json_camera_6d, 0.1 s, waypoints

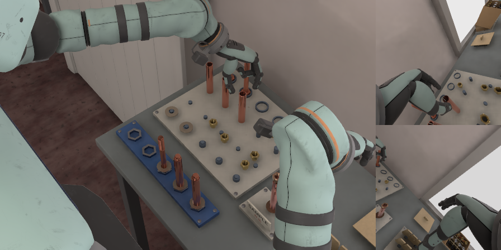R 221 73 867, 4 63 78, 80 -49 36, 81, tips 13 -10 103, 18 89 104, 3 90 105. L 115 -79 1202, 9 79 61, -98 19 -10, 23, tips 13 -15 105, 13 -64 106, 5 -37 62. Base. Camera 998, -4 -63 -78
{"right": {"position": [0.221, 0.073, 0.867], "rotation": [-0.604, -0.602, 0.522, 0.796, -0.491, 0.355], "gripper": 0.081, "thumb": [0.013, -0.010, 0.103], "index": [0.018, 0.089, 0.104], "middle": [0.003, 0.090, 0.105]}, "left": {"position": [0.115, -0.079, 1.202], "rotation": [0.190, 0.584, -0.789, -0.977, 0.189, -0.096], "gripper": 0.023, "thumb": [0.013, -0.015, 0.105], "index": [0.013, -0.064, 0.106], "middle": [0.005, -0.037, 0.062]}, "base": [0.000, 0.000, 0.000]}

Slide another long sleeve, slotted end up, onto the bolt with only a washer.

{"right": {"position": [0.221, 0.073, 0.867], "rotation": [-0.604, -0.602, 0.521, 0.796, -0.491, 0.354], "gripper": 0.081, "thumb": [0.013, -0.010, 0.103], "index": [0.018, 0.089, 0.104], "middle": [0.003, 0.090, 0.105]}, "left": {"position": [0.117, -0.059, 1.227], "rotation": [0.190, 0.584, -0.789, -0.977, 0.189, -0.096], "gripper": 0.016, "thumb": [0.013, -0.019, 0.104], "index": [0.013, -0.059, 0.105], "middle": [0.005, -0.037, 0.061]}, "base": [0.000, -0.001, 0.000]}
